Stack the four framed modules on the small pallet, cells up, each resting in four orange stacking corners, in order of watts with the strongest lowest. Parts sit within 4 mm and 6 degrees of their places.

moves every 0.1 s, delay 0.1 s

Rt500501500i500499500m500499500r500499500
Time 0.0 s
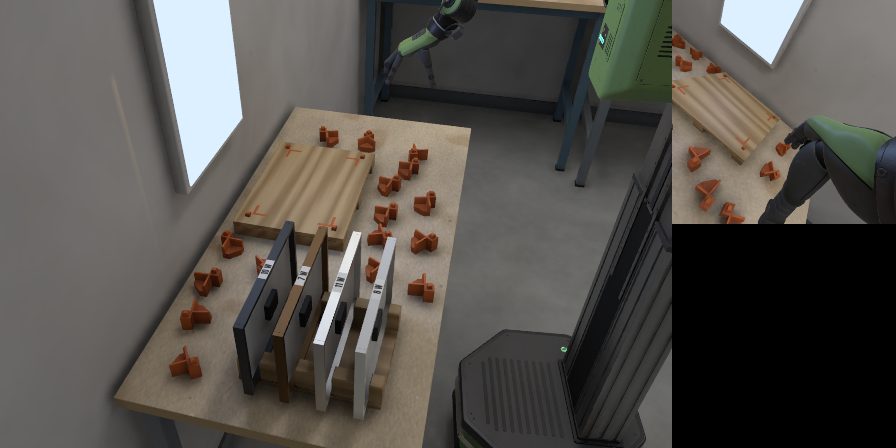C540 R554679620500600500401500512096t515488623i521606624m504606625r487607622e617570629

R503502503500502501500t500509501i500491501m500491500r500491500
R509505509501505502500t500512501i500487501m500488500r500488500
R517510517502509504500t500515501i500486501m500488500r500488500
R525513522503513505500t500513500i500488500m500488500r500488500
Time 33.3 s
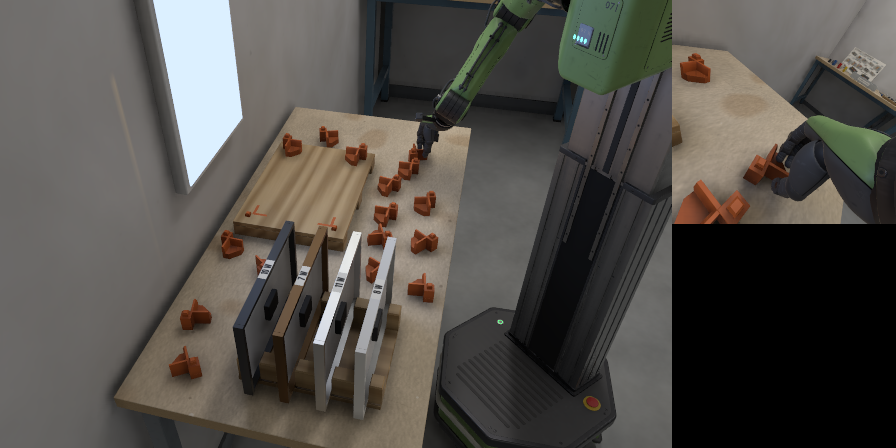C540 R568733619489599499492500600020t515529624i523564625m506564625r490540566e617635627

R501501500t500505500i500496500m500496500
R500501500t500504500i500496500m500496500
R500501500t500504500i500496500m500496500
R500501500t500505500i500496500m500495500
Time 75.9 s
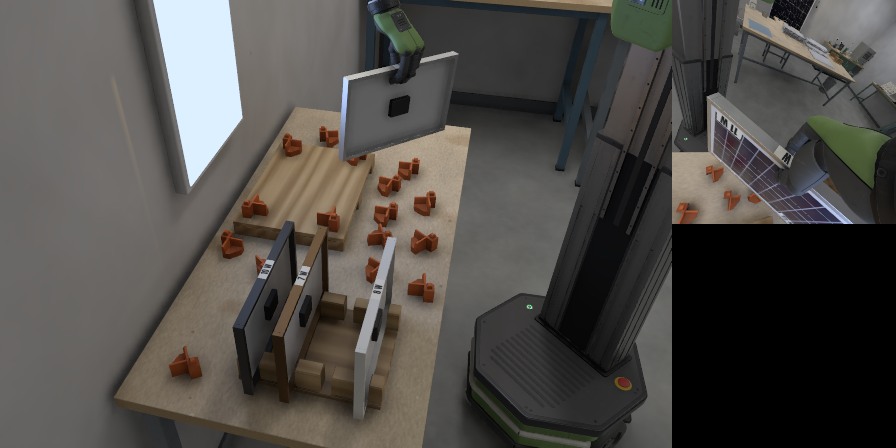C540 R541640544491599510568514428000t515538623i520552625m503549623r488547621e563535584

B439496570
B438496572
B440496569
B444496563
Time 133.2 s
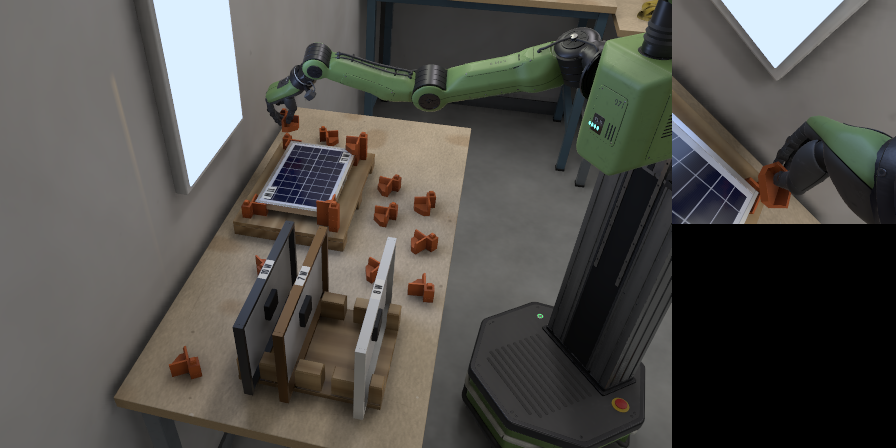C540 R469702609505597526402499520002t515536624i524554625m507553625r490543556e562669588

R502513508501501499500
R503518508
R501519505
R501516502
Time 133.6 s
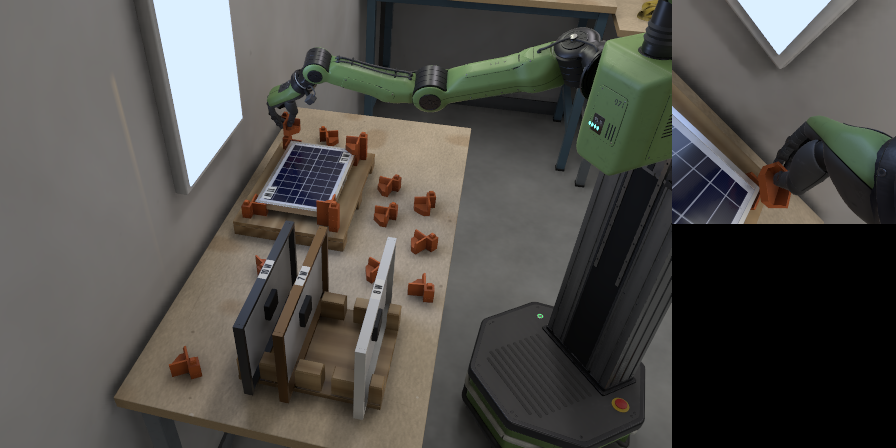C540 R470707612506596527402500521002t515536624i524553625m507553625r490543556e563671589

R501511499
R501508499
R500506500
R499506501
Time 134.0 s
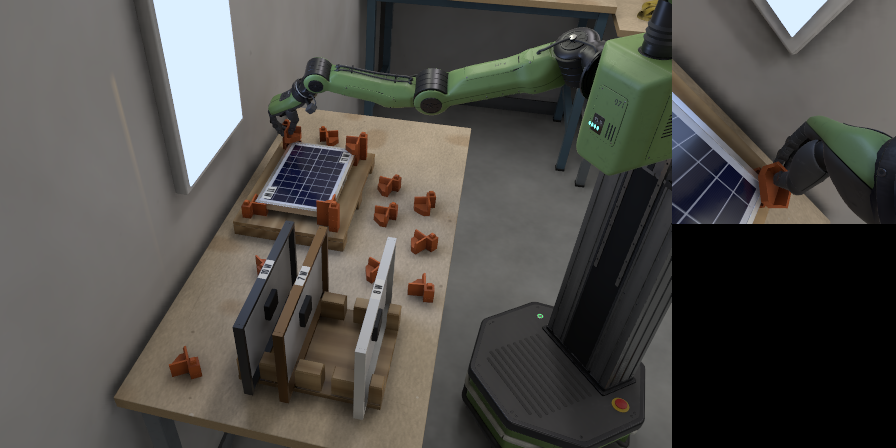C540 R470713612506596527402500521002t515536624i524553625m507553625r490543556e564672589

R499505501
R500503501
Rt501515495
Rt502517494i498492497m499492496
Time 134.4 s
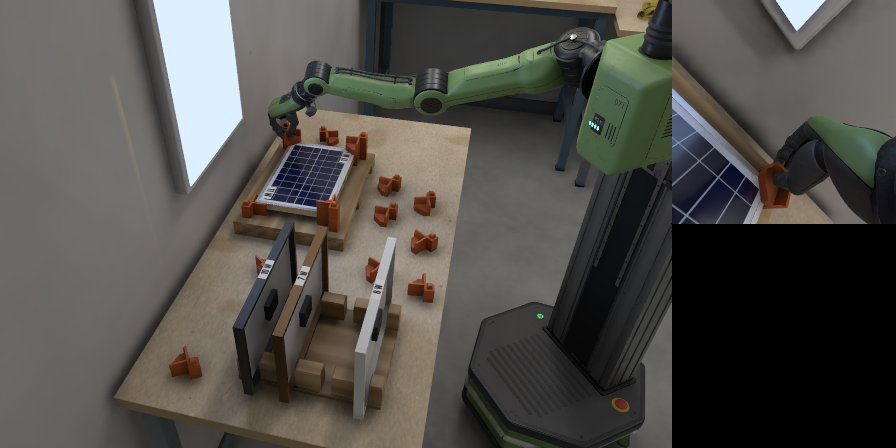C540 R470714612506596527402500521002t515536624i524554625m507553625r490543556e564672589

Rt502519493m499491495
Rt501515495i498493498m499493497
R500501501t500505499i499498499m500498499
R500500500t500499500i500501500m500501500
Rt500498500i500502500m500502500
R500498501t500497500i500503500m500503500
R500490501t500496500i500504500m500504500
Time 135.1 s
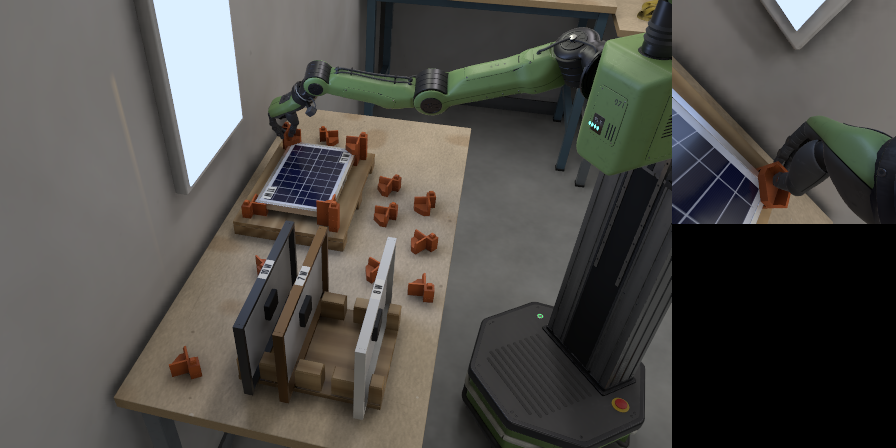C540 R470714612506596527402500521006t515534624i524555626m507555626r490543556e564672589

R501480501500501500500t500491500i500511500m500511500r500498504
R507475504497507500500t500495500i500509500r500497506
R514475509495515501500r500498508
R521482516493522502500
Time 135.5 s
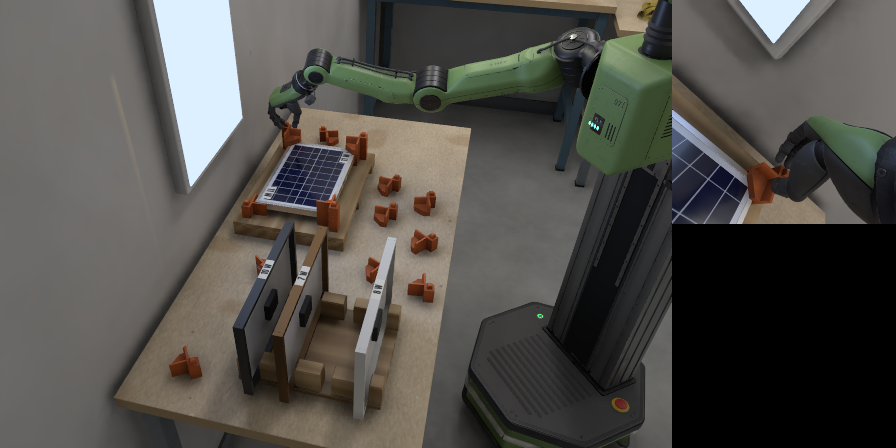C540 R472706614507597523404500529023t515527625i524565626m507565625r490540560e563671590

R526492521493527503500r500500504
R528503526494529503500
R528511529495529504500m499500500
R527519534496530504500
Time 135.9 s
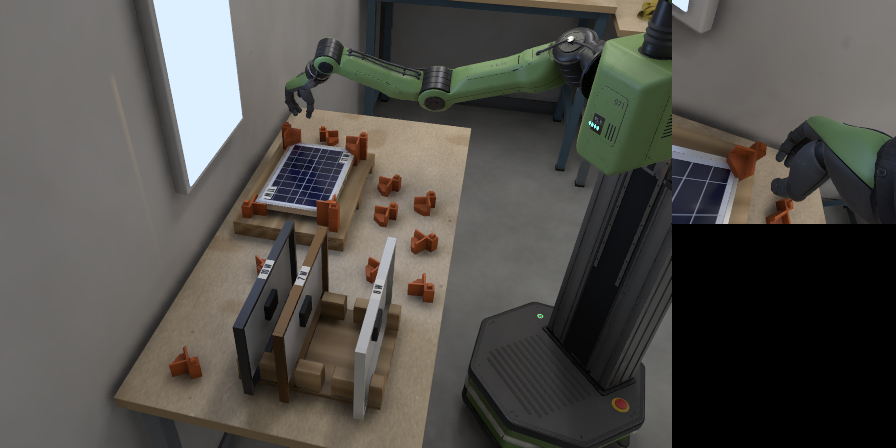C540 R483704623509599510423500564024t515527625i524566626m507566626r490540565e568675598

R526525537497530504500
R526526536497530504500
R526522532498529503500
R524516526499526503500
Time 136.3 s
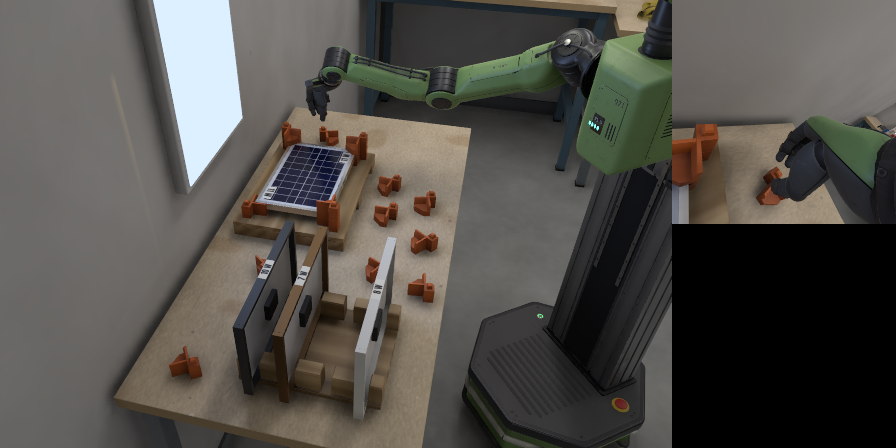C540 R494714638505600502460500592024t515527625i524566626m506566626r490540565e574678606

R521512520500522503500
R516511514501517503500
R511511509501512502500
R506507504500506501500
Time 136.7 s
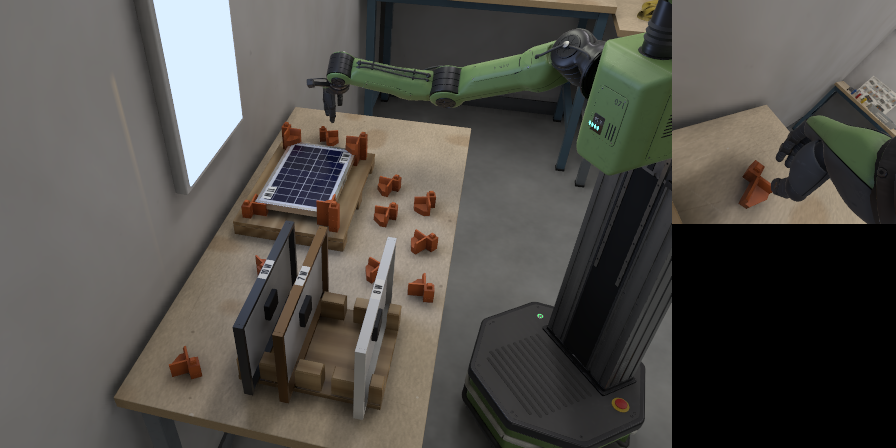C540 R501720646501600501489499599024t515527625i524566626m506566626r490540565e577680610

R503503501500502500500
hold
hold
hold
R502511496
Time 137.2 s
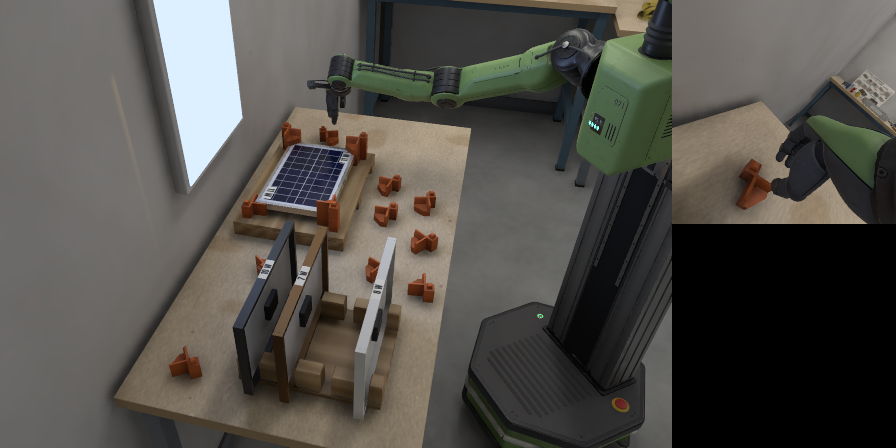C540 R503721647501600501493499600024t515527625i524566626m506566626r490540565e578680611

R503521494500499499500
R503525495
R501523498499500500500
R500515500
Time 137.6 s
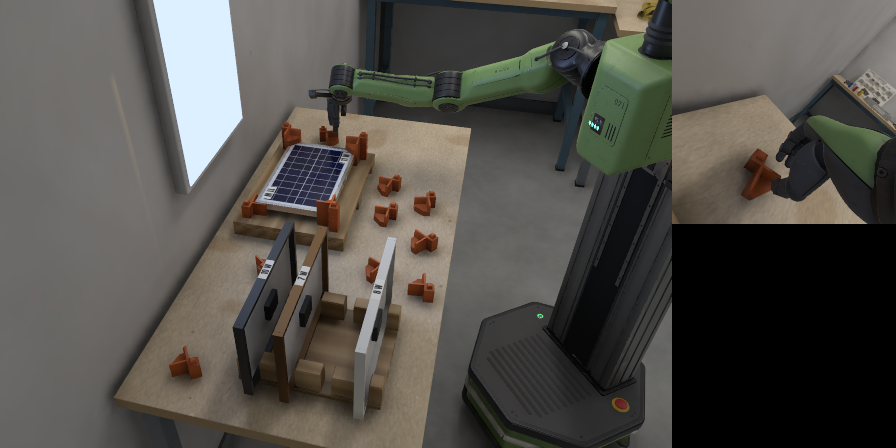C540 R504729645502600501492499600024t515527625i524566626m506566626r490540565e579683609

R500505500500500501500
R500501499
hold
hold
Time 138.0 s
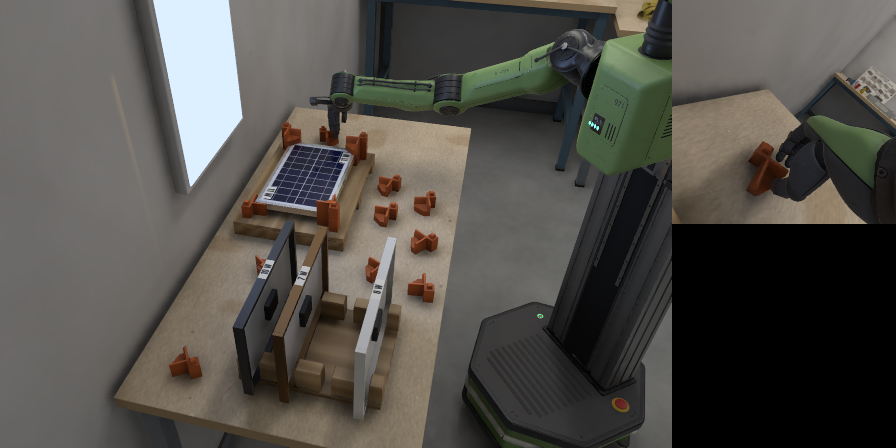C540 R504733645501600500492500600024t515527625i524566626m506566626r490540565e580684609

hold
R499500500t500506500i499494500m500495500
hold
R499501500500499500500t500505500i500494500m500494500
Rt500505500i500494500m500494500
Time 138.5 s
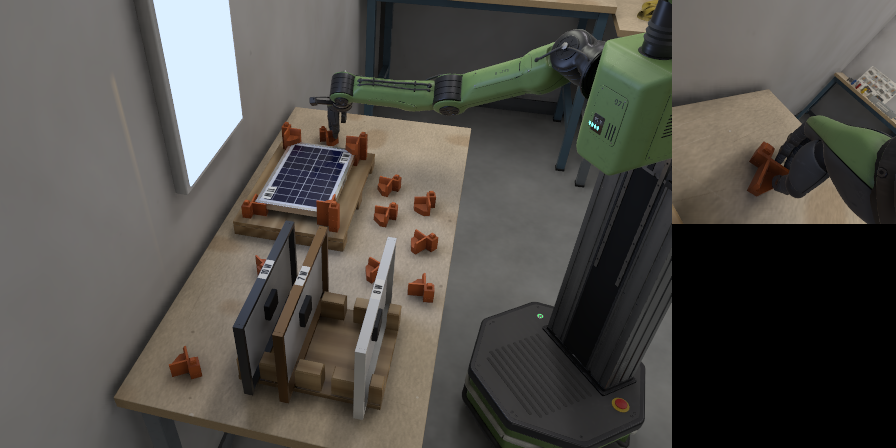C540 R503733645501600500492500600014t515532625i523561626m506562626r490540565e579684608

R500501500t500505500i500494500m500494500
R500501500t500505500i500493500m500494500
R500502500t500505500i500493500m500494500
Rt500504499i499496499m500498499
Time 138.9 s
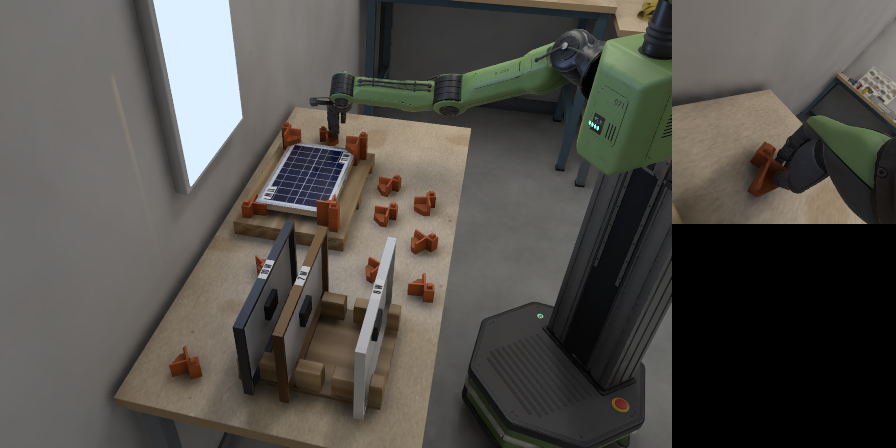C540 R503734645501600500491500600005t515536625i524556626m506556626r490540565e579684608

Rt501512496i498494497m500496497r500501499
R500503500t502520492i497491496m500493495r500500497
R501502500t502522491i498490495m499491495
R501499500i498489495m499490495r500500497
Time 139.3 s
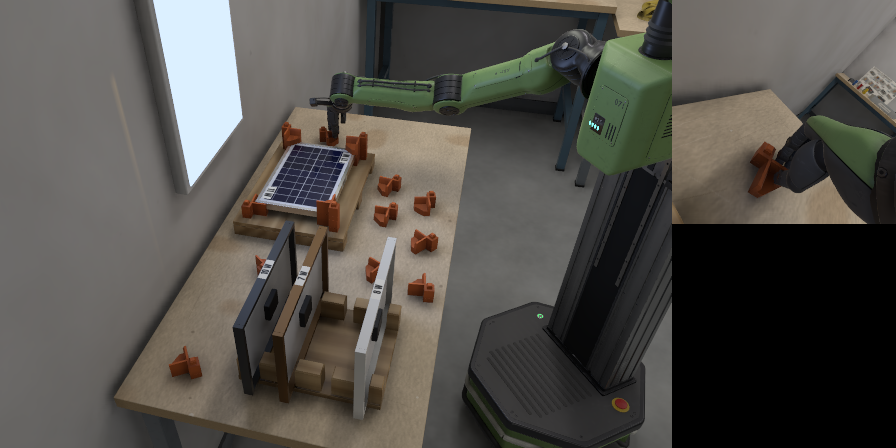C540 R503734645500600500491500600002t515537625i524554626m507555625r490540564e579684608

R500492500r500500497
R499483499
R496475492500498500500r500500497
R494471482500494499500
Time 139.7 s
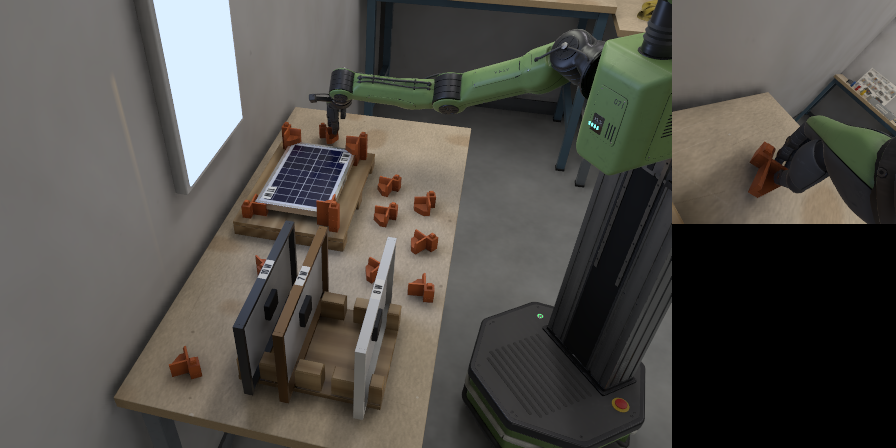C540 R503729645501600500491500600002t515538624i525554626m506555625r490540560e579684609

R491470469500489499500r500501497
R489470459499485498500
R492469454498483497500
R494469453498483496500t503521492r500501499
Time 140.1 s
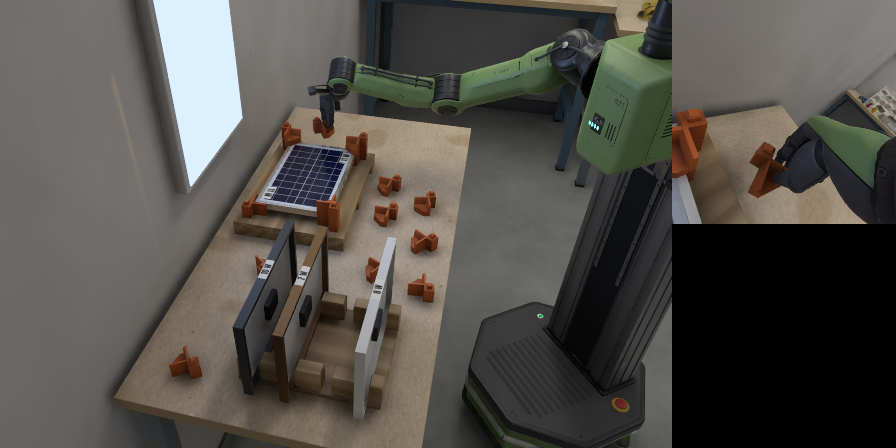C540 R499716630503600500473501596002t515538624i525554626m506555625r490541557e578684607

R494476452497483497500
R492484451496483498500
R491493456496485500500r500501499
R491498463497488501500
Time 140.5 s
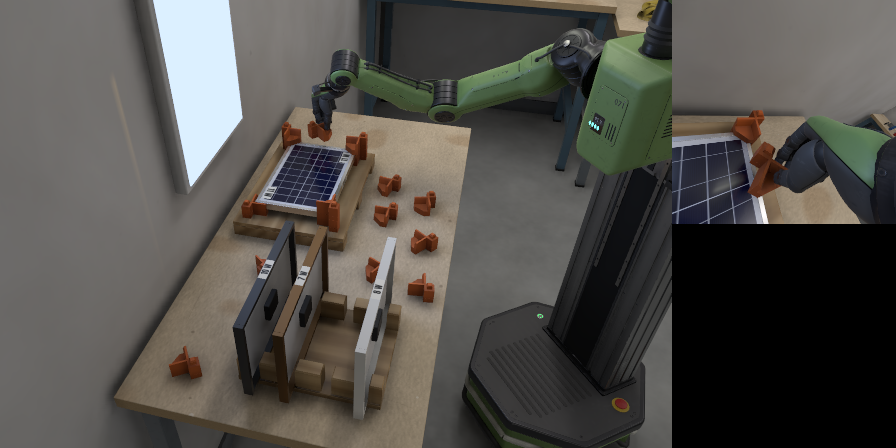C540 R496707609507600497449506586002t515538624i525554626m506555625r490542556e575685600

R493502473498492502500
R495504482498495502500
R497504490
R499501496499499500500
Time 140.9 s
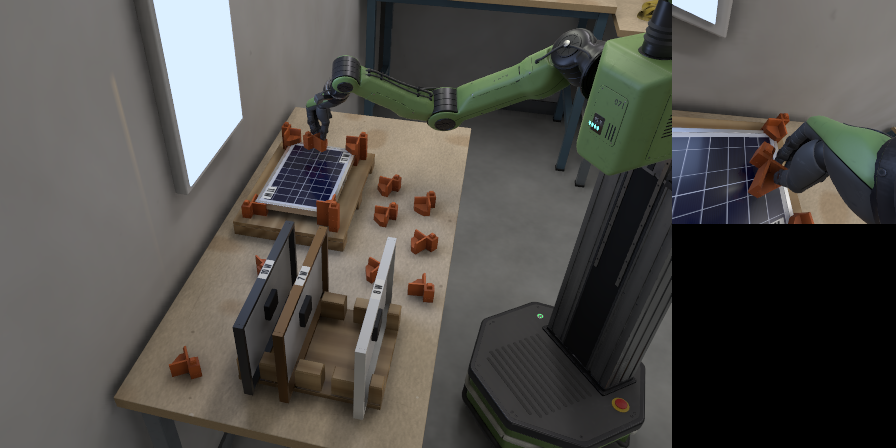C540 R494708599505600495440507580002t515538624i525554626m506555625r490543555e574687594

hold
hold
R500500500 B501500502
B508500512
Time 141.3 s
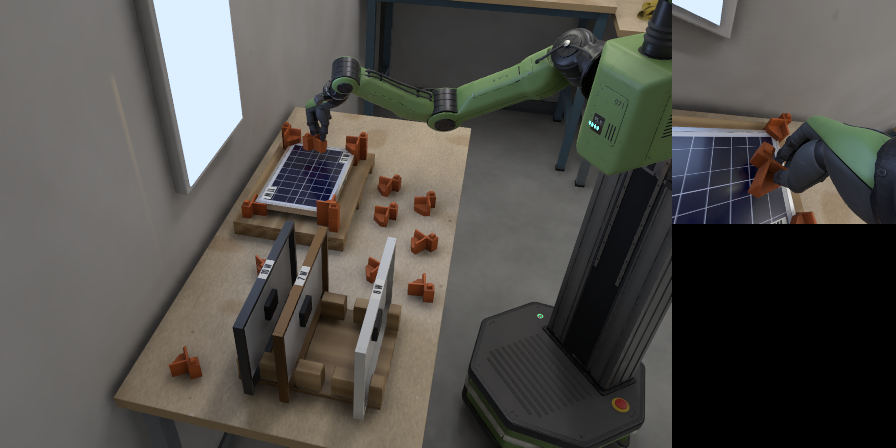C540 R494708598505600495440508579002t515538624i525554626m506555625r490543555e574687594

B519500528
R497501496 B527501536
B529500534
B524500525
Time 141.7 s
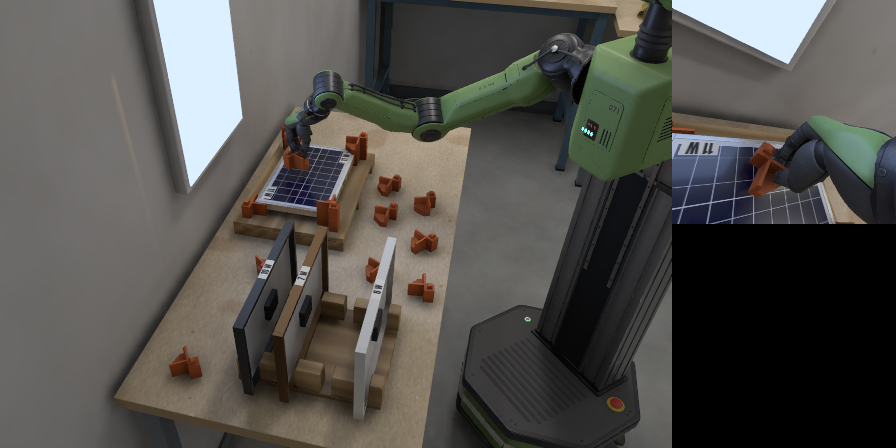C540 R479708573506600495431508572002t515538624i525554626m506555625r490543555e562687581

R503498503 B512499510
R503498504
R503498503
hold
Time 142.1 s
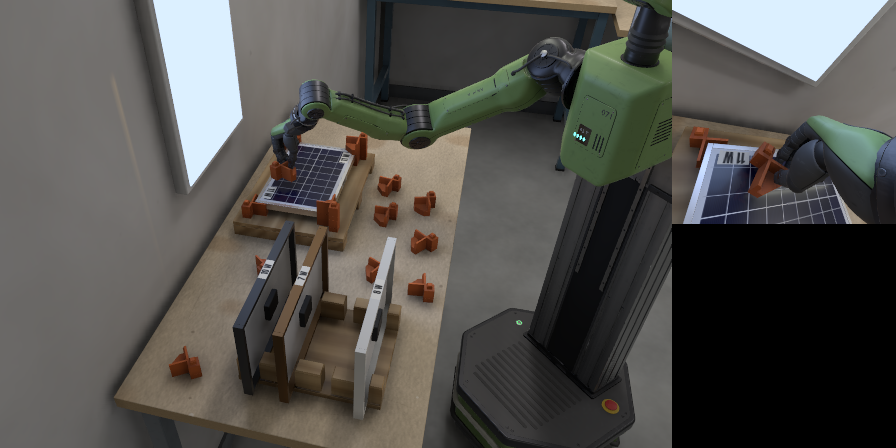C540 R475708567506600495429508570002t515538624i525554626m506555625r490543555e554687573

hold
hold
hold
hold
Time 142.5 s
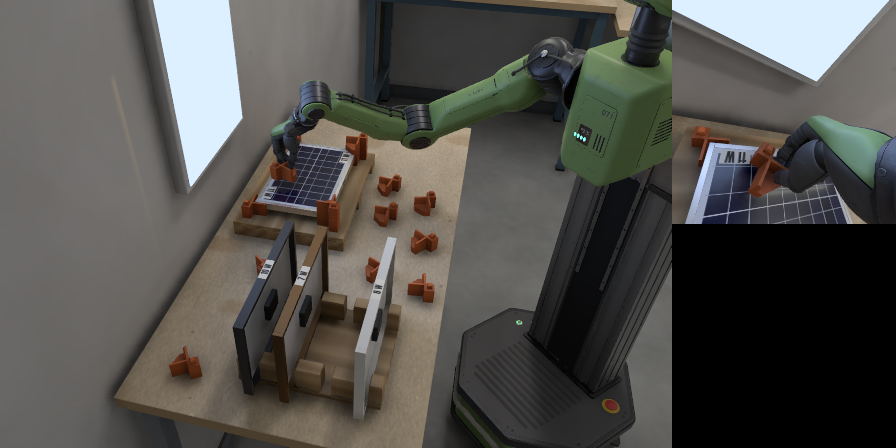C540 R474708566506600495429508570002t515538624i525554626m506555625r490543555e554687573

R500499500
Rt504521491i497488495m499491496
B500500500
R495497497500496500500
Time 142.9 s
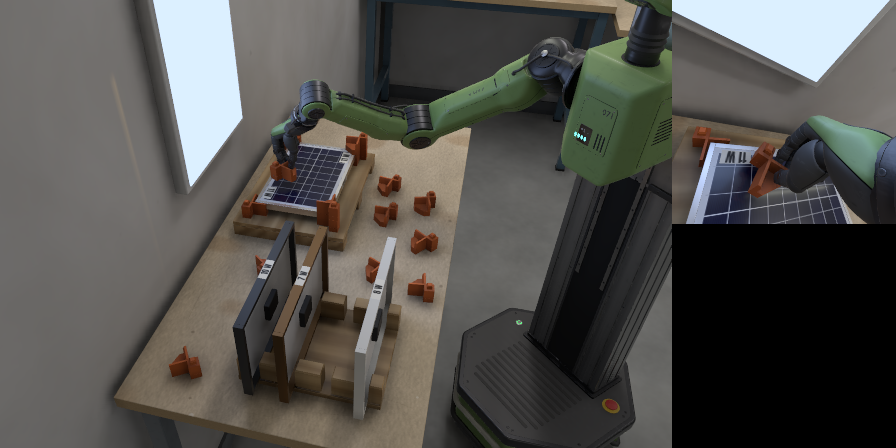C540 R474708566506600495429508570001t516538624i525554625m506555625r490543555e554687573

R488494492500492501500
R479492485500486502500
R471491480501481503500
R468488478502479503500
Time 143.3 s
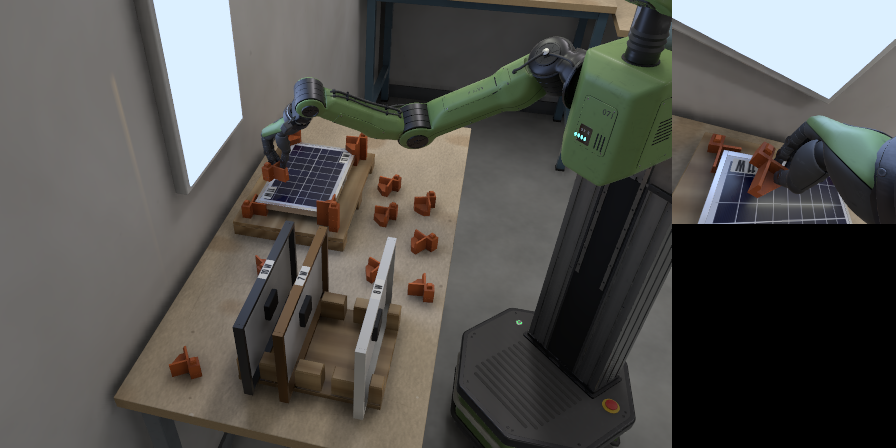C540 R467706561505600497419506558001t516538624i525554625m505555625r490543555e552685569

R467486476502478503500
R473490479502482504500
R481496483502487504500
R489499491501493502500
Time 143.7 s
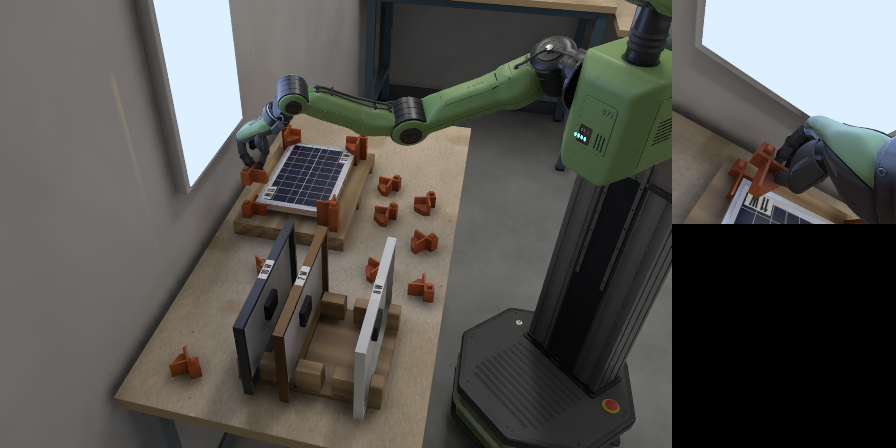C540 R455701553502600501405501532001t516538624i525554625m505555625r490543555e546676561

R495500496500497501500
R499501499
hold
hold
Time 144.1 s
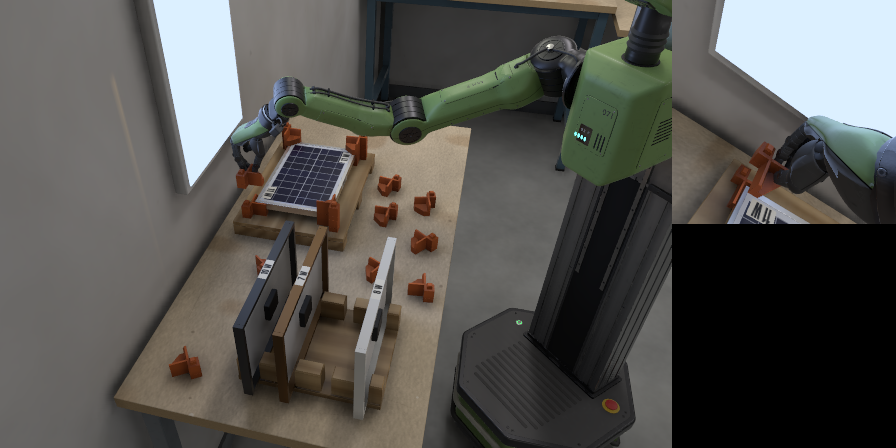C540 R453702551500600501404500528001t516538624i525554625m505555625r490543555e546675559

R503509498
R505519495500499501500
R504523496i495487495
R501520499500500500500
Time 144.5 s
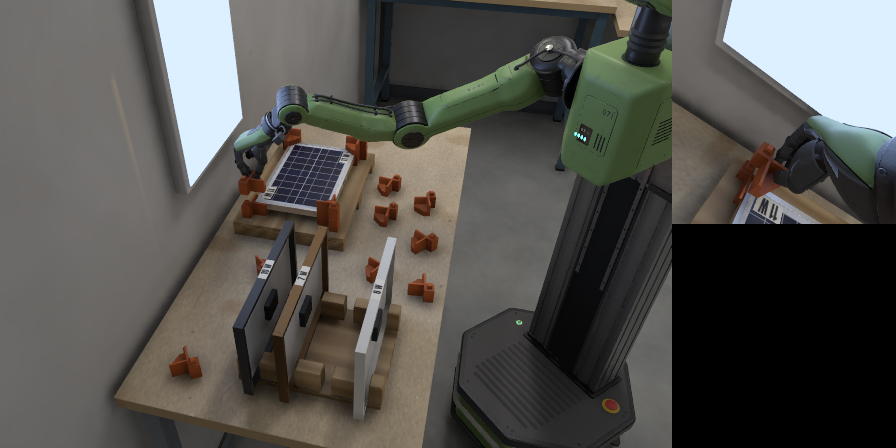C540 R454707550500600502404499527001t516538624i525554625m505555625r490543555e547678559

R500515499
R500510499
R500508499
R499507499
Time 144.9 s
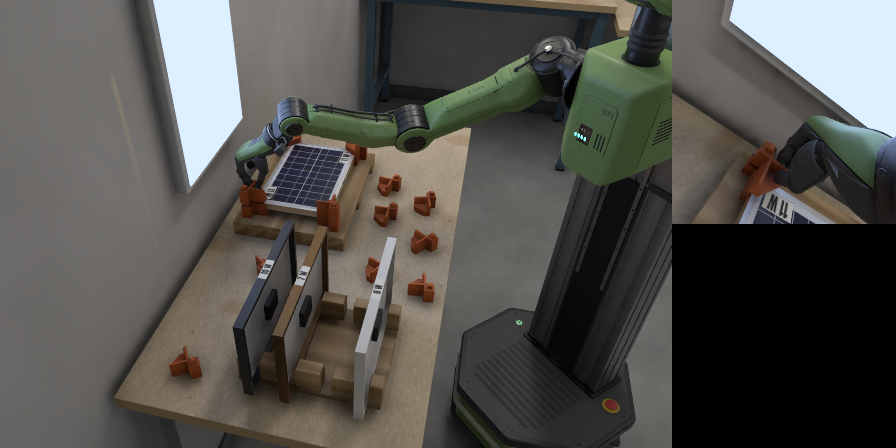C540 R454713550500600502404499527001t515538624i522554626m505554625r490543555e548681559

R499505500
R500502500500500500500
Ri499488495
hold
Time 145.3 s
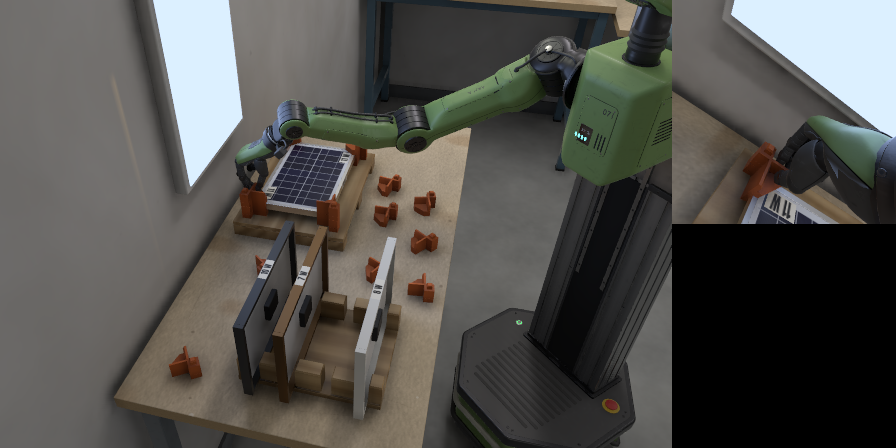C540 R454714549499600501404499527001t515537624i522554626m505554625r490543555e548681559

Rt503516495i499491497m500493497
R500500500t501506498i498497499m500498499
Rt499499500i498501500m500501500
R500499500t500498500i499502500m500502500
R500497500t500497500i500503500m500503500
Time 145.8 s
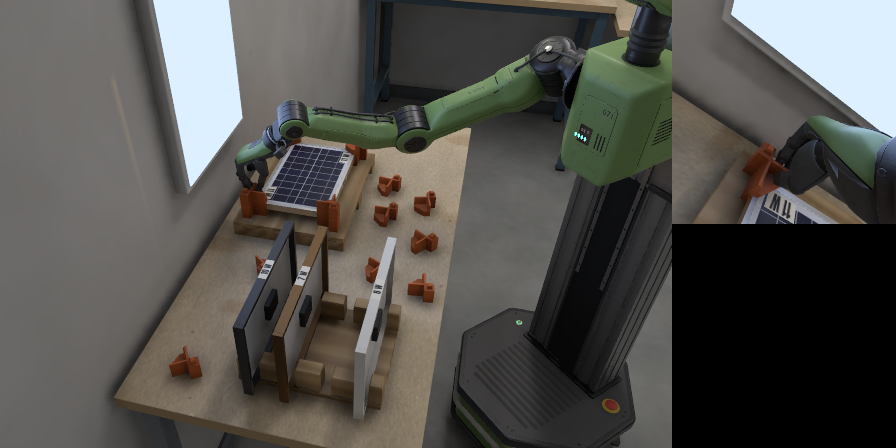C540 R454714550500600502404499527005t515535625i523555626m505555626r490543555e549681559

R500489500t500497500i500504500m500504500
R500482500501499501500t500491500i500511500m500510500r500498505
R501481502504495506500t500494500r500497506
R503486506508491512500i501506500m501506500r500497507
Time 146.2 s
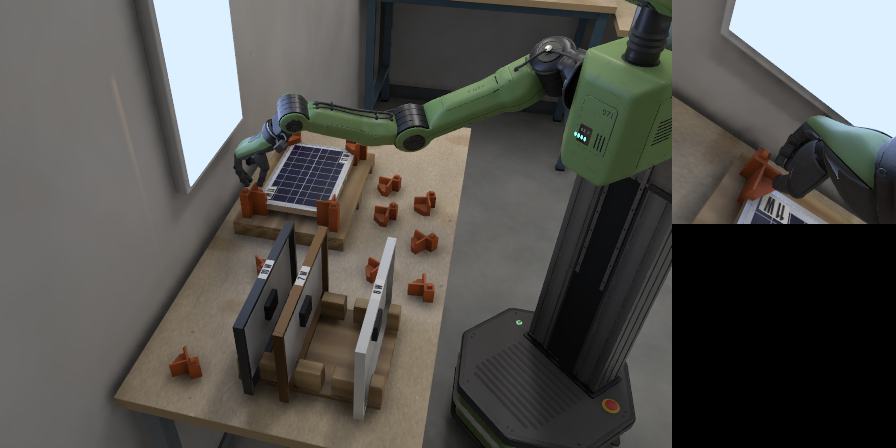C540 R454709550498600503403497526018t515529625i523563626m505563625r490541558e548680559

R506493512511488517500r500500506
R511497516513486520500i501500499
R517497517514485522500
R522495516514483522500r500500501
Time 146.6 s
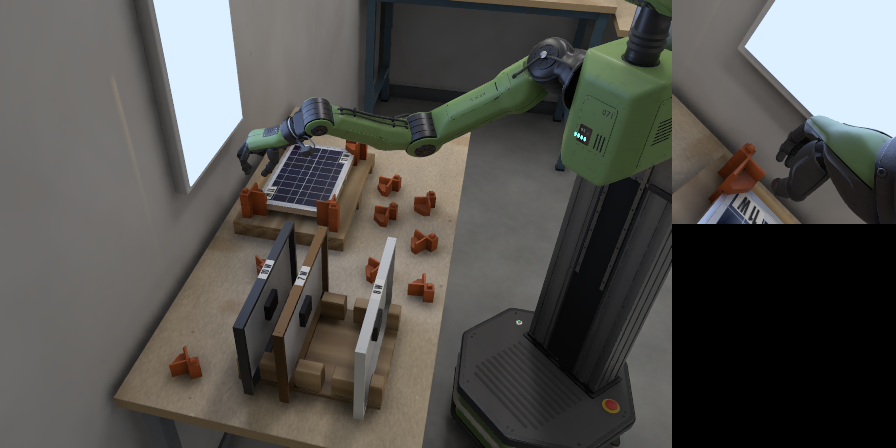C540 R456706556470594517405469504024t515527624i524566625m506567626r490540565e557692570

R526494513514481520500
R528494510514480518500
R530495506512477515500
R530496503511474512500
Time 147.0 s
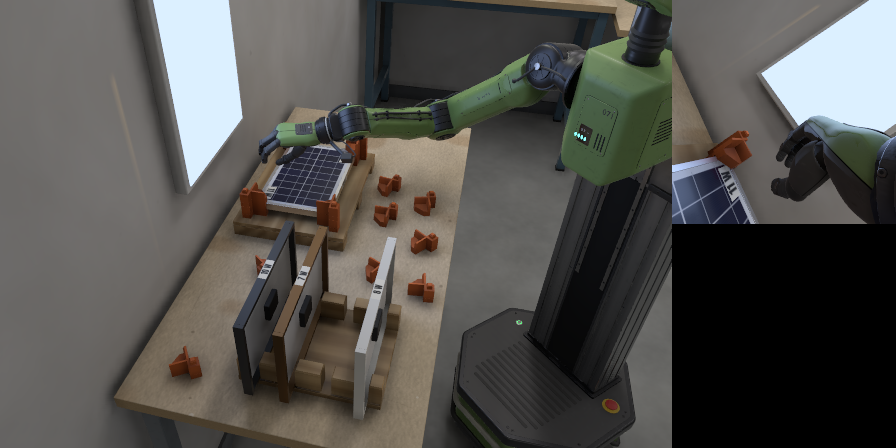C540 R467702562438575522422445469024t515527625i524566625m506567626r490540566e573696596

R528499502511472507500
R524502501511471502500
R519504502511472497500
R514504505511472493500
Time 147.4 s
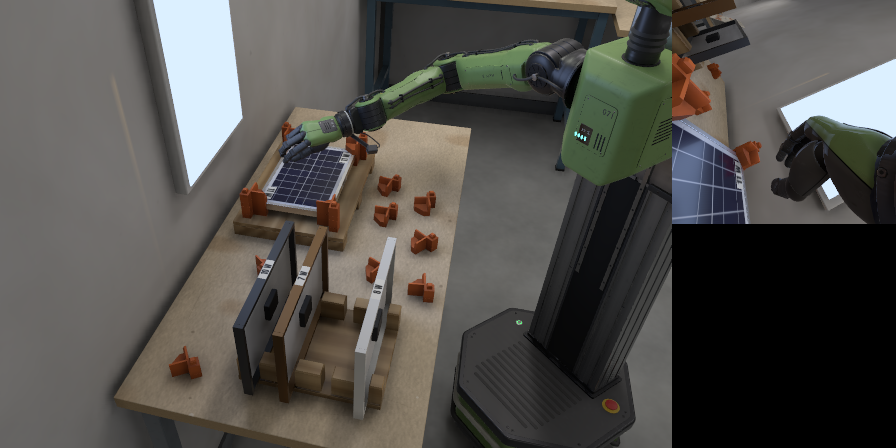C540 R477701561426567505449448432024t515527625i524566625m506567626r490540566e581676621

R509500508512473489500
R504496510514475488500
R501491510515476487500
R500486509516476487500
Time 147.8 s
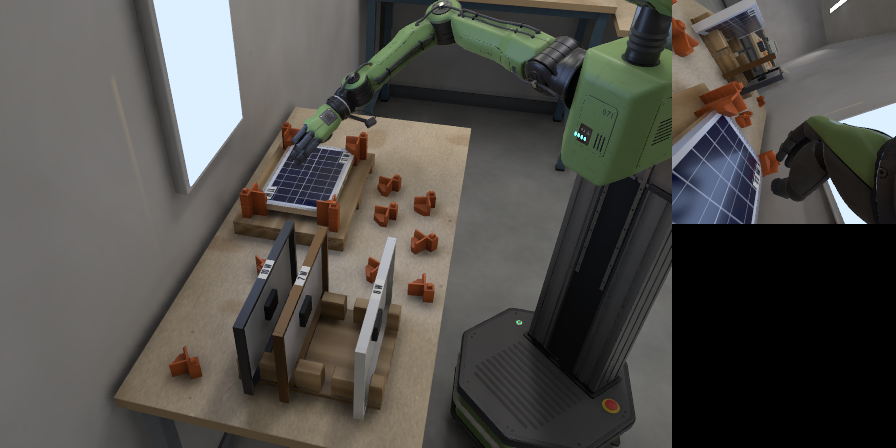C540 R482702563436576492472466410024t515527625i524566625m506567626r490540566e574643625

R500481505516477487500
R501478502516477487500
R503476498516477488500
R506475495516476488500
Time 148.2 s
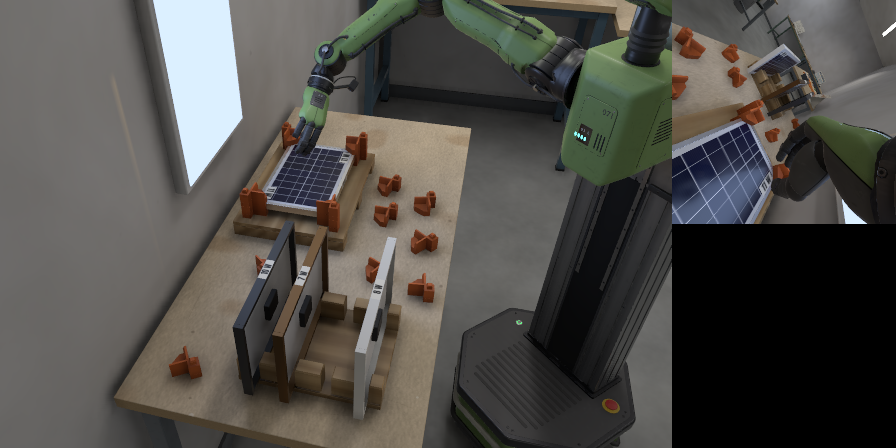C540 R484695565457590492507495400024t515527625i524566625m506567626r490540566e562619611

R509476492515475488500
R512477489513475488500
R516480488511475487500
R518483489509476487500
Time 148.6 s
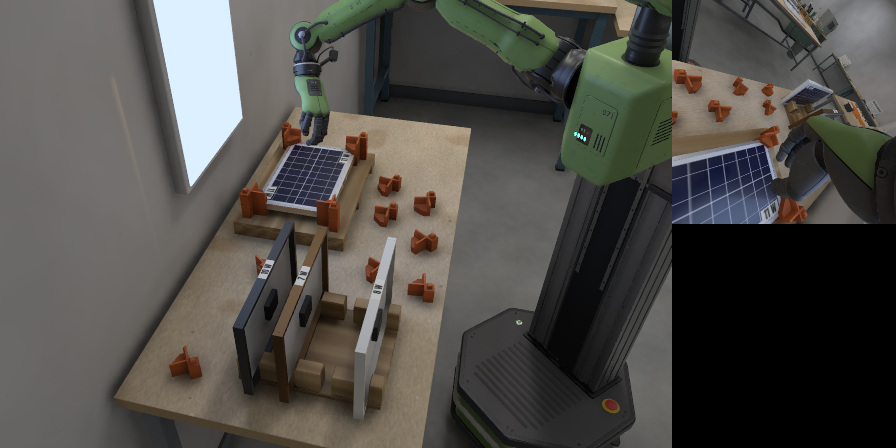C540 R488686562474597498540509409024t515527625i524566625m506567626r490540566e553609591

R518488491506479488500
R516493493504482490500
R513497495503486492500
R510500497501490494500
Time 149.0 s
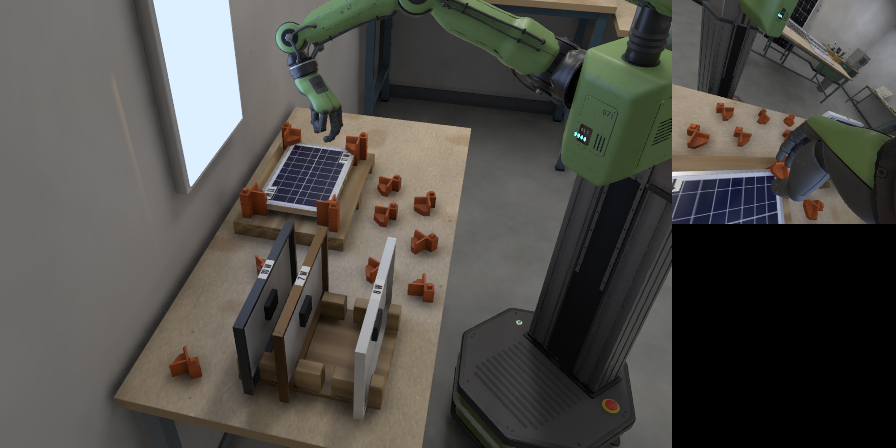C540 R497681558493600503571507430024t515527625i524566625m506567626r490540566e548608577

R506501499500495497500
hold
hold
hold
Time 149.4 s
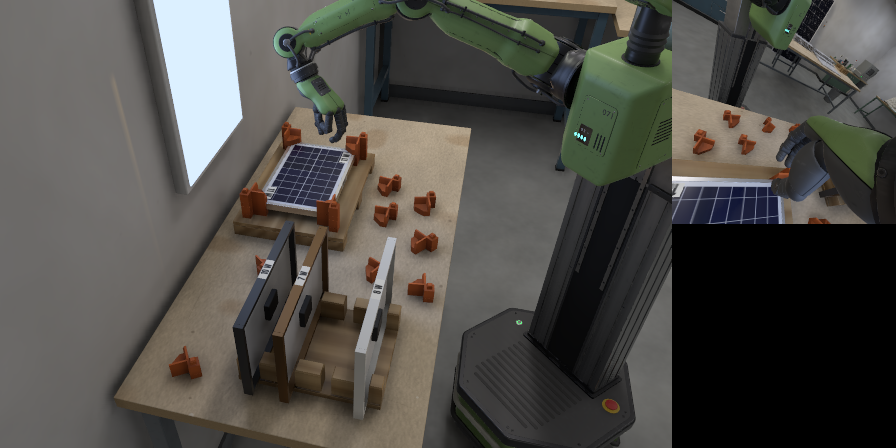C540 R500682557497600503576505435024t515527625i524566625m506567626r490540566e547609574

hold
Rt500496501i500506502m500502500r500500501
Rt500484502i499518503m500512502r500498514
Rt500471501i498529501m499524502r499507538
Rt500467498i497528498m498530501r497544553
Rt500476496i498521496m498525498r498561540
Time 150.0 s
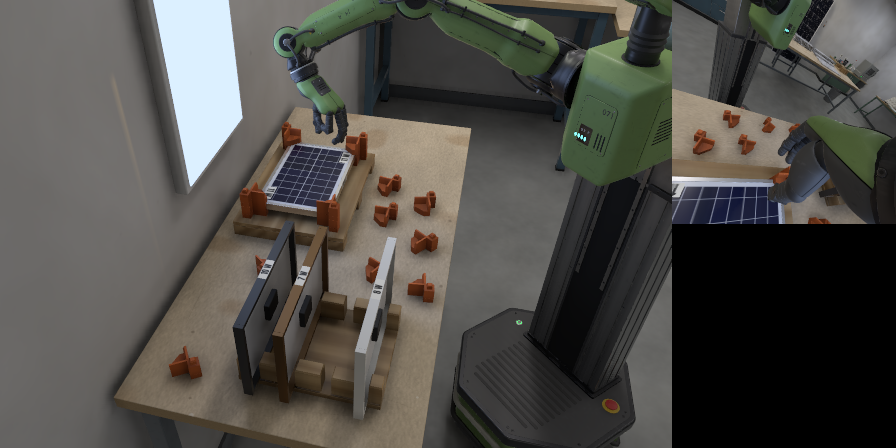C540 R500682557497600503575505434055t515512627i523585628m506579627r490538583e547609574

Rm499517497r499551516
Rm499508498r500524500
Rr500513498
hold
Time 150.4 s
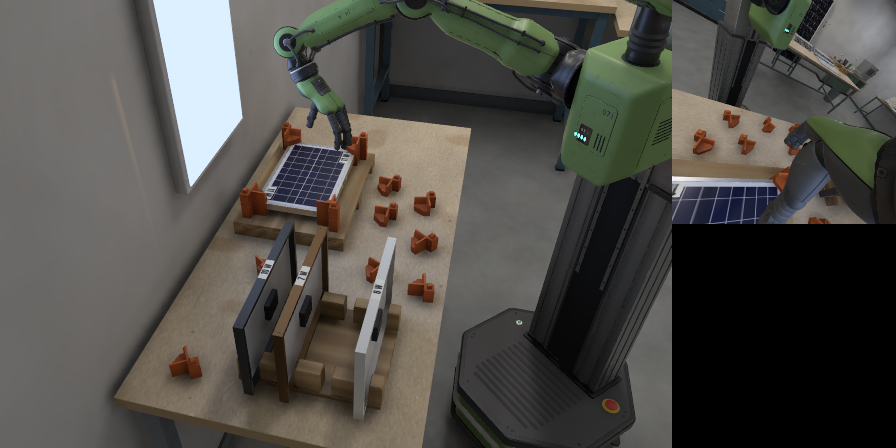C540 R500682557497600503575505434096t515489623i521605624m504604625r488597623e547609574

B502500502
B508500512
B518500527
R498501496 B529501542
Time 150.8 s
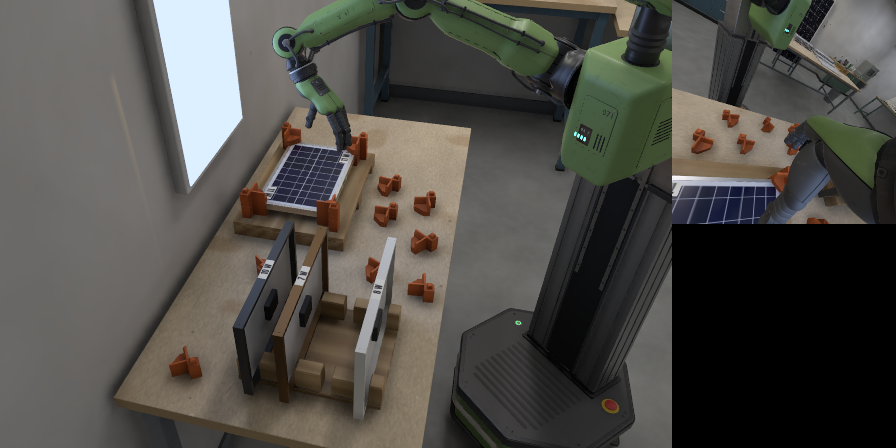C540 R498681555496600503576505435096t515488623i521606624m504606625r488607622e545609572

B537502555
B543502563
B546503567
R501499499501500500500 B547503569
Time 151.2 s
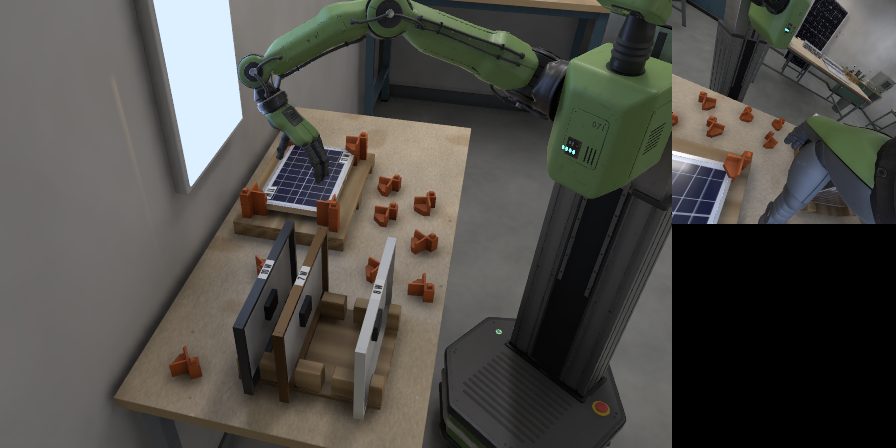C540 R483682519496600502585505448096t515488623i521606624m504606625r488607622e527609545

B545503565
B541502557
B534502548
B525501536
